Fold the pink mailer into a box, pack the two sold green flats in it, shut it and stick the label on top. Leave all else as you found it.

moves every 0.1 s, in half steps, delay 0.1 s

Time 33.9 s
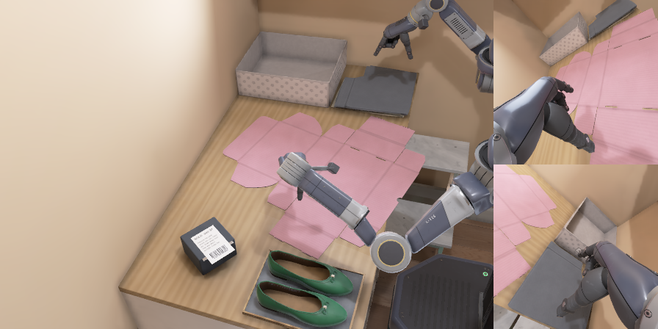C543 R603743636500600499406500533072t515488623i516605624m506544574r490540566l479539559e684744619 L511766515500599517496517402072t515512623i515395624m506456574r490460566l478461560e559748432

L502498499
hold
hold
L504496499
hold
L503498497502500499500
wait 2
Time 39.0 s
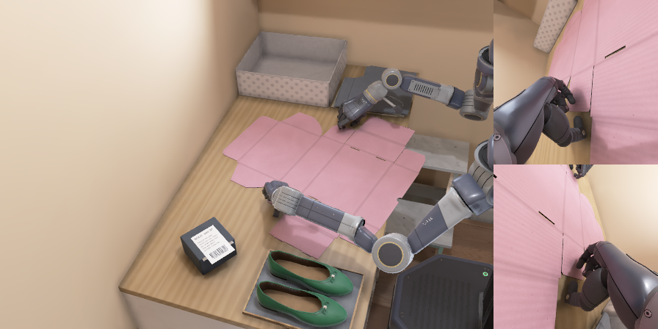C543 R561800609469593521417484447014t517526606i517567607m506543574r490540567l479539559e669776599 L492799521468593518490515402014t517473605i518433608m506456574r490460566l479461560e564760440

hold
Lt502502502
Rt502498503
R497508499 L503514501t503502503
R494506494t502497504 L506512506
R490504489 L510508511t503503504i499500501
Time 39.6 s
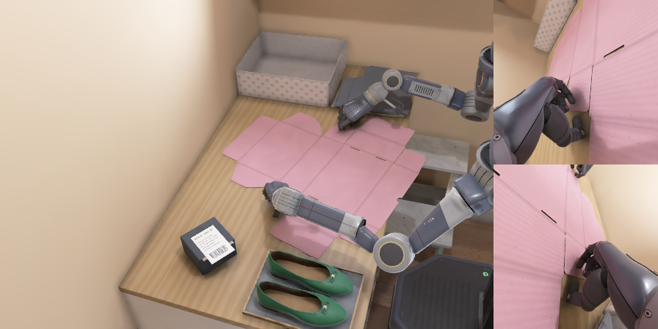C543 R561800609469593521416484447012t516528605i517567607m506543574r490540567l479539559e669776598 L492800520467593518490515402013t516473605i517432607m506456574r490460566l479461560e564761441

R488502485t503497503 L514506516
R488500485 L514504516t504502503
R492498488e496496506 L512504511i500500499
R497496492 L508500504
R500490494 L508494504t505500501
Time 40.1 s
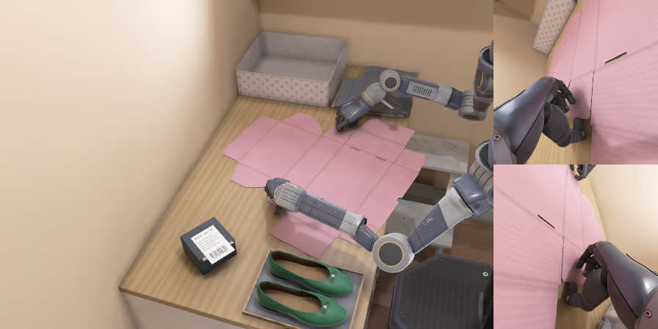C543 R559799607470593522416485447016t517524608i517567607m506543574r490540567l479539559e667776599 L493799523467593517490515402016t515475608i517432608m506456574r490460566l479461560e564761441

R496486495500498500500t503501500 L507488502t505499500
R481486500500494500500t502502499 L502490495t505498499
R463492504498490501500t502503498 L499492490503496501500t503496497
R446496510499486503500t501505497 L495496487502494499500t502495497
R436496512501482502500t500506497 L495498485502494499500t501494497
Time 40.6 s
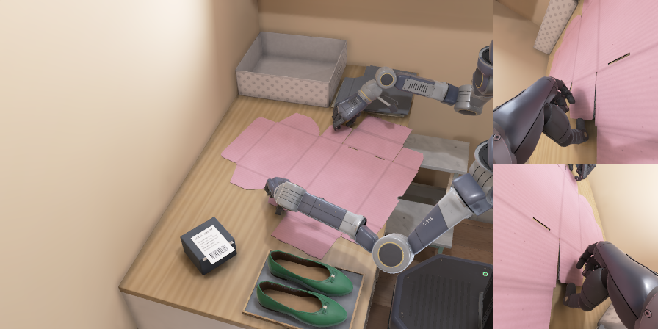C543 R555797608469593520419485444018t519522609i517567607m506543574r490540567l479539559e663773604 L493797522467593517491515402019t519478609i517432607m506456574r490460566l479461560e564761440

R430496512500480500500t500506497 L494498483500494500500t501493497
R427496511498480501500t500507497 L496498482500494500500t501493497e500496489
R429496508499482503500 L498496484500494500500t501493497
R432494505501482502500t501507497 L500496487500494500500t501493497
R441494502501484502500t501507497 L501498491500494500500
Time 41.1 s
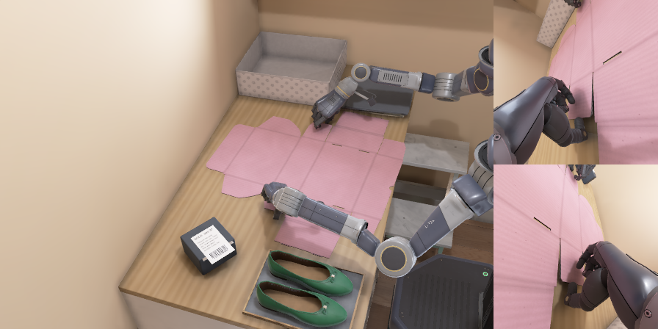C543 R537798613466593514429485431016t517524607i517567607m506543574r490540567l479539559e645763612 L491797517466593516497515401017t518476607i517432607m506456574r490460566l479461560e565761437

R453494498499486503500t501507497 L502498493502494499500t501493498
R473496495t501507497
Rt502507497 Lt502493498
hold
hold
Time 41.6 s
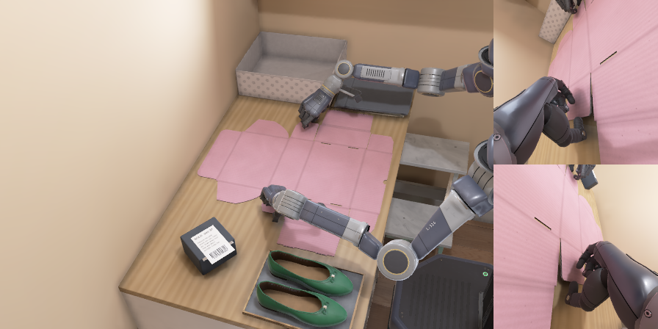C543 R527797614465593511436485425014t516526606i517567607m506543574r490540567l479539559e634758612 L490797514466593515500516401016t517475607i517432607m506456574r490460566l479461560e566762436

Lt502492497
R498492488 L506494506
R497480486e494488508 L508480510
R495464480t503506498 L510464516
R491450469 L514450527t503492497
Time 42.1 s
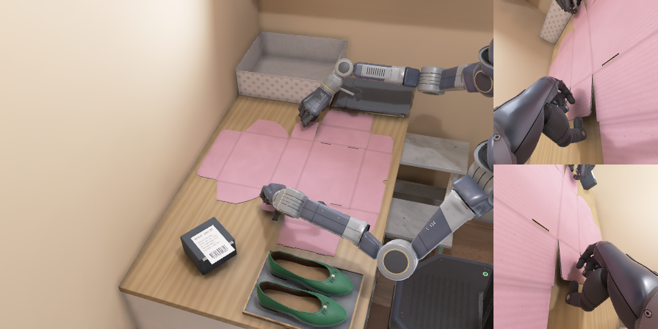C543 R527795614464593511436485425014t516526606i517567607m506543574r490540567l479539559e634757613 L490795515466593515500516401015t516475606i517432607m506456574r490460566l479461560e566761436

R487444458 L518444540
R483448445 L523448553
R477458436t504506499 L526458563t504492498
R475472428 L527472571e480480526
R474484426t504503501 L528486573t505496501
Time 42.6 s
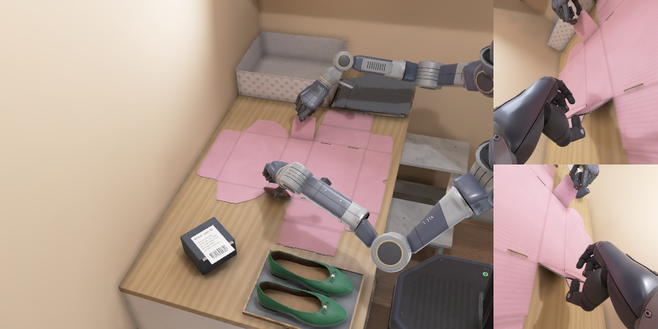C543 R523781603464593511436484425010t517530603i517567607m506543574r490540567l479539559e631753615 L494780525466593515500516401010t516469602i517432607m506456574r490460566l479461560e561756438

R478498431t503499503e476494492 L528502567
R481510439t503496504 L525514559t503503504
R483524445t502494505 L522528551t502506505
R485540450t501492505 L520538546t501507505
R487548458t500495503 L518548538t500506504
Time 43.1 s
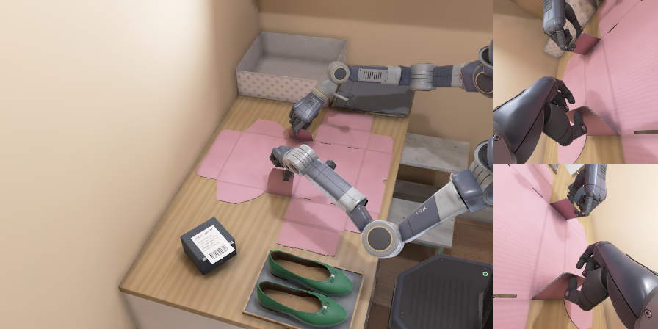C543 R517783587465593511436484425011t520529606i517567607m506543574r490540567l479539559e625752612 L500783542467593515500516401010t520469605i517432607m506456574r490460566l479461560e559754447

R492554467t499496501 L514554529t499505502
R496554478t498497501 L510554518t498504501
R498546488e498514488 L505544509
R499528496t498499500 L503530501t498502500
R502512499t499500499 L502514499t499500500
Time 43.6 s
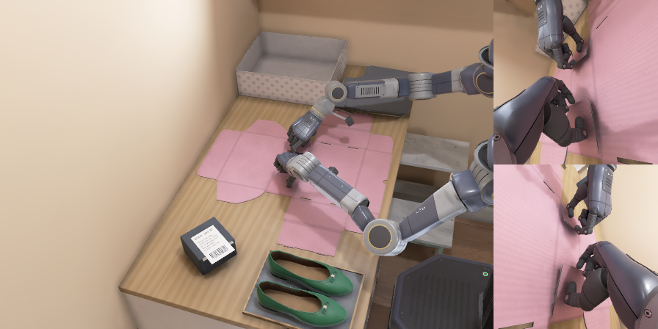C543 R514797581464593511436484425016t518524608i517568608m506543574r490540567l479539559e623758607 L502796548466593515500516401016t518475607i517432607m506456574r490460566l479461560e562760452

R502508499t499501499 L502512499
R501500502 L499504496t500500501
R503470509t500501500 L497474491e490486491
R507440519 L493446479e483476483
R514432529r500500499 L491434467
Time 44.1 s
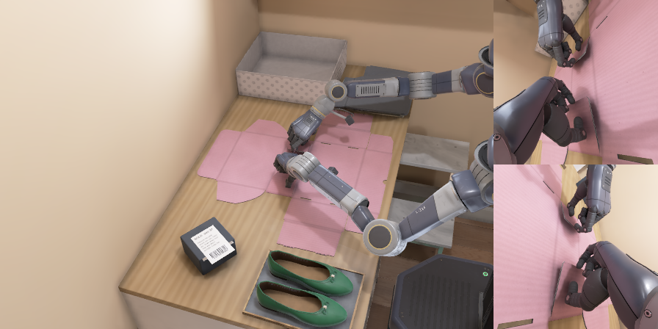C543 R515793582464593511436484425015t517526607i517567607m506543574r490540567l479539559e624758608 L502793547466593515500516401015t517474607i517432607m506456574r490460566l479461560e561759451

R518444534 L490442461t500499499
R518460538 L488460460
R514474535 L487476462
R511486532 L489486468
R511492530 L491490469
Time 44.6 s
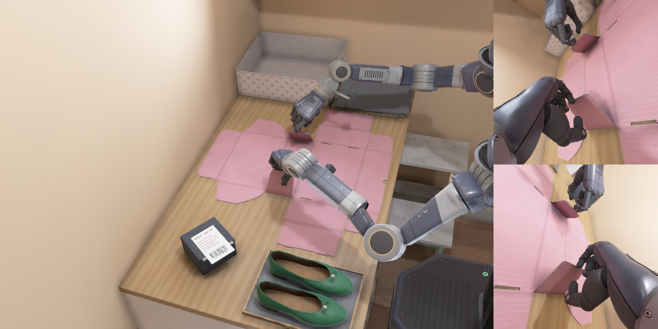C543 R519782592464593510436484425014t517526607i517567607m506543574r490540566l479539559e626753613 L498782537466593515500516401014t517474606i517432607m506456574r490460566l479461560e560755445

R513494531 L491492467
R514484529e507486513 L491484467
R512456523 L493458473
R513440506501500496500t501505500i500495500 L500438470497504499500e484466484
R525454464497498484500 L517454452492512490500e488466477
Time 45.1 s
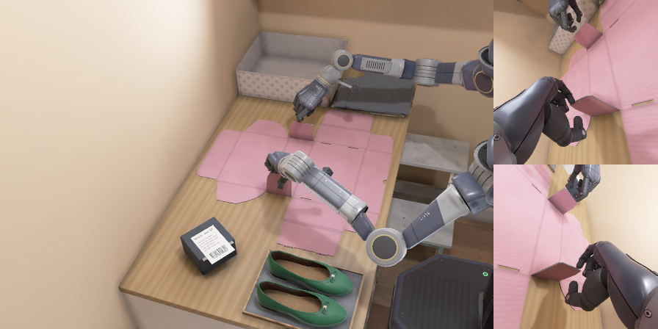C543 R522774599465593511436485425013t517527607i517567608m506543574r490540566l479539559e629748616 L496774528467593515499515401014t517473606i517432607m506456574r490460566l479461560e559752439

R537478425494498477500 L531478432488520483500
R542496409493498473500i500495500 L537490425488526483500
R545504410493498475500t500501500i501495500 L540494422488528483500
R546514414494498477500t500502500i501495500e490500495 L542496421488528483500
R547524416493498479500t500503500i501495500e494506494 L545500423488528485500
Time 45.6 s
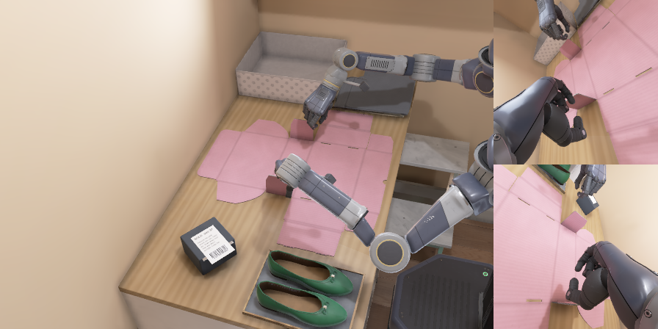C543 R534773577487599504435495424004t518532607i518559608m506543574r490540566l479539559e626746616 L506771508483598510478506403014t517473606i517432607m506456574r490460566l479461560e559748431

R546532420494500483500t500504500i500495500 L547506424488530485500
R546544425495500487500i500495500 L547512424489532487500
R542556432496498489500t500503500i500495500 L547518424490532489500e513498472
R537568442497498492500t500503500 L551524427492532490500e517502469
R530580458499500496500t500503500 L551532429493534492500e522508471
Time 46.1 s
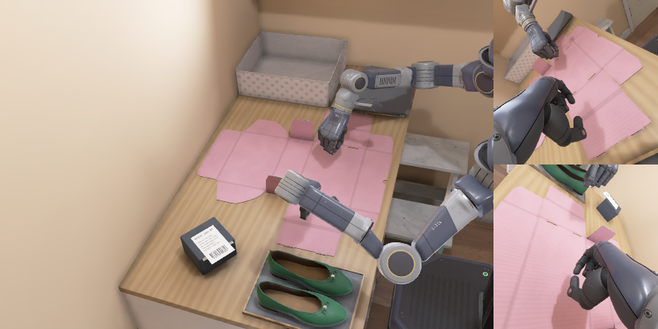C543 R545786557499600500436500423000t518536607i519552608m506543574r490540566l479539559e627754613 L519774487495600504451501413014t517473606i517432607m506456574r490460566l479461560e563748422

R522576473t500503500 L550540431494534494500e522502467
R512544487t500504500 L548552437494532494500e523486456
Rt500505499 L542566445496530495500e523492462
Rt500503498i501496498 L530578460499524496500e520514484
Ri501496498m500500497r500500497l500500497 L521576476499518498500e517526500
